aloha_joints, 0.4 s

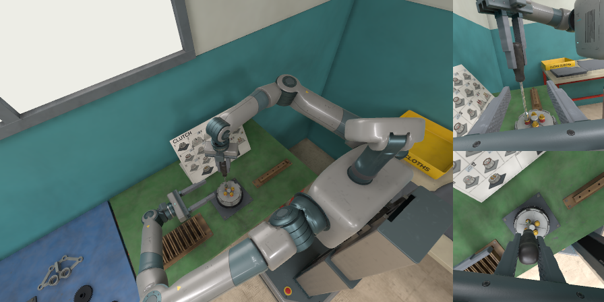R joints 106 -15 -87 83 105 -90 -38, 448 243 271, 1 1 -100, -69 -72 -1, 29. L joints 41 84 -63 101 -6 76 -111, 430 348 231, -5 -100 -3, -100 5 0, 70. Torso joints 712. Base. Camera -1 473 1065, 53 -30 -80, -57 -82 -8
[0.716, 1.470, -1.092, 1.756, -0.099, 1.327, -1.929, 0.55, 1.844, -0.254, -1.518, 1.455, 1.825, -1.573, -0.660, 0.23, 0.712, 0.000, 0.000, 0.000]

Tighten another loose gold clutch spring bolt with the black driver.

[0.716, 1.471, -1.091, 1.756, -0.099, 1.327, -1.929, 0.55, 1.927, -0.260, -1.613, 1.447, 1.926, -1.478, 0.432, 0.00, 0.712, 0.000, 0.000, 0.000]
